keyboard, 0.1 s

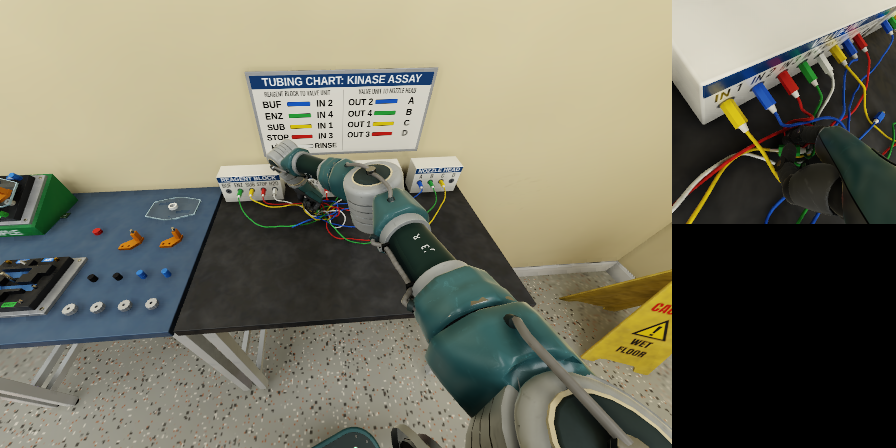R -108 560 592, -31 94 -14, 86 34 39, 0, tips 32 78 95, 29 111 121, 5 40 64, -10 38 59, -22 38 54. Base. Head -24 46. Camera 597, 0 72 69, 100 0 0

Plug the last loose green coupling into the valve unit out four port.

-
